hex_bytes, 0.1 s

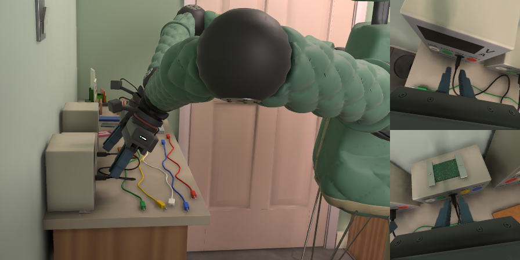R -206 377 1219, -61 78 -8, -13 0 99, 19. L -162 386 1051, -49 86 -12, -23 0 97, 18. Camera 448, 1 26 97, 100 -5 0

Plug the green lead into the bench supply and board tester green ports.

7E58A17B77547E88F9D2F7E67DD7B78A47FF6E3D57
